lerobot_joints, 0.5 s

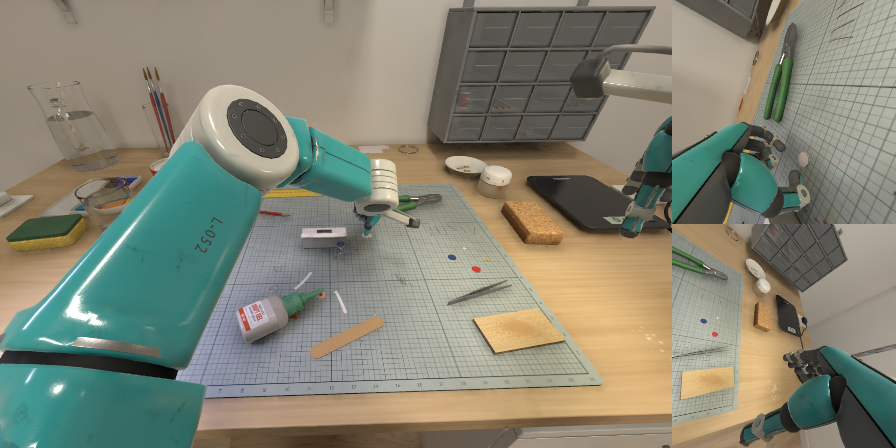R joints 125 8 -80 72 -104 94 -118, 430 19 225, 0 0 -100, 100 0 0, 63, tips 10 -8 81, 14 69 82, 3 70 83, -8 70 80, -19 69 68. L joints -54 143 29 73 79 -44 72, 482 309 19, -6 16 -98, -86 -50 -3, 13, tips 11 -15 72, 11 -47 73, 4 -29 50, -7 -26 44, -14 -25 39. Torso joints 192. Camera 134 62 345, 58 55 -60, 69 -73 0
{"right_j1.pos": 125.4, "right_j2.pos": 8.4, "right_j3.pos": -79.9, "right_j4.pos": 71.7, "right_j5.pos": -103.8, "right_j6.pos": 94.0, "right_j7.pos": -118.3, "right_grip.pos": 100, "right_thumb_x.pos": 9.8, "right_thumb_y.pos": -7.6, "right_thumb_z.pos": 81.3, "right_index_x.pos": 13.9, "right_index_y.pos": 69.4, "right_index_z.pos": 82.1, "right_middle_x.pos": 2.6, "right_middle_y.pos": 69.8, "right_middle_z.pos": 82.7, "right_ring_x.pos": -8.3, "right_ring_y.pos": 70.1, "right_ring_z.pos": 80.3, "right_little_x.pos": -18.6, "right_little_y.pos": 68.6, "right_little_z.pos": 67.6, "left_j1.pos": -53.9, "left_j2.pos": 142.8, "left_j3.pos": 28.6, "left_j4.pos": 72.9, "left_j5.pos": 79.0, "left_j6.pos": -44.1, "left_j7.pos": 72.4, "left_grip.pos": 20, "left_thumb_x.pos": 10.6, "left_thumb_y.pos": -15.0, "left_thumb_z.pos": 71.9, "left_index_x.pos": 11.0, "left_index_y.pos": -47.2, "left_index_z.pos": 72.6, "left_middle_x.pos": 3.9, "left_middle_y.pos": -28.6, "left_middle_z.pos": 49.5, "left_ring_x.pos": -6.5, "left_ring_y.pos": -26.5, "left_ring_z.pos": 43.8, "left_little_x.pos": -13.7, "left_little_y.pos": -25.4, "left_little_z.pos": 39.5, "t1.pos": 192.3}

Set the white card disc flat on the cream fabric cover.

{"right_j1.pos": 127.7, "right_j2.pos": 8.8, "right_j3.pos": -81.0, "right_j4.pos": 72.6, "right_j5.pos": -102.2, "right_j6.pos": 93.8, "right_j7.pos": -117.5, "right_grip.pos": 100, "right_thumb_x.pos": 9.8, "right_thumb_y.pos": -7.6, "right_thumb_z.pos": 81.3, "right_index_x.pos": 13.9, "right_index_y.pos": 69.4, "right_index_z.pos": 82.1, "right_middle_x.pos": 2.6, "right_middle_y.pos": 69.8, "right_middle_z.pos": 82.7, "right_ring_x.pos": -8.3, "right_ring_y.pos": 70.0, "right_ring_z.pos": 80.3, "right_little_x.pos": -18.6, "right_little_y.pos": 68.6, "right_little_z.pos": 67.6, "left_j1.pos": -49.1, "left_j2.pos": 141.2, "left_j3.pos": 29.3, "left_j4.pos": 75.3, "left_j5.pos": 79.8, "left_j6.pos": -46.9, "left_j7.pos": 70.2, "left_grip.pos": 21, "left_thumb_x.pos": 10.3, "left_thumb_y.pos": -14.3, "left_thumb_z.pos": 72.3, "left_index_x.pos": 11.0, "left_index_y.pos": -47.2, "left_index_z.pos": 72.6, "left_middle_x.pos": 3.9, "left_middle_y.pos": -28.0, "left_middle_z.pos": 49.1, "left_ring_x.pos": -5.8, "left_ring_y.pos": -26.5, "left_ring_z.pos": 43.4, "left_little_x.pos": -13.4, "left_little_y.pos": -25.4, "left_little_z.pos": 39.5, "t1.pos": 172.6}
